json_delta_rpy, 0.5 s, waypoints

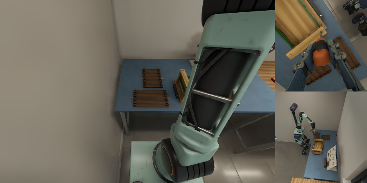R 435 -216 320, 0 0 -100, -92 38 0, 31. Base. Head 0 53. Camera -5 135 688, 61 0 -79, 0 -100 0

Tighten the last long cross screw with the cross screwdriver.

{"arm": {"position": {"x": 0.2, "y": 0.0, "z": -8.2}, "rotation": {"roll": 0.1, "pitch": 0.0, "yaw": -19.9}, "grip": 0.16}, "base": {"forward": 0.0, "left": -0.1, "turn_left": 0.0}, "head": {"pan": 0.1, "tilt": 0.0}}
